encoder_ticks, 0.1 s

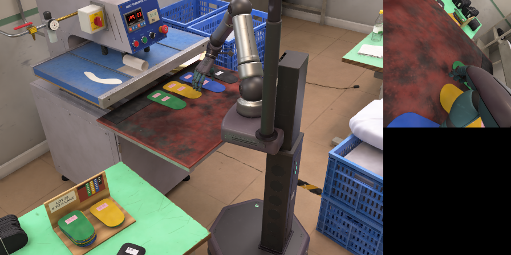R joints 52 39 7 94 28 71 -143, 403 -231 201, 7 0 -100, 15 99 1, 96, tips 15 -18 120, 21 111 121, 4 111 123, -13 112 119, -27 105 102. Torso joints 722. Base. Camera -477 1481 1296, 41 -71 -58, -88 -47 -5
2640,2495,2132,3123,2371,2852,416,96,15,-18,120,21,111,121,4,111,123,-13,112,119,-27,105,102,722,0,0,2048

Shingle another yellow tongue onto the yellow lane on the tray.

2590,2435,2161,3241,2416,2768,444,96,15,-19,120,21,110,122,4,112,123,-13,113,119,-28,108,100,722,0,0,2048
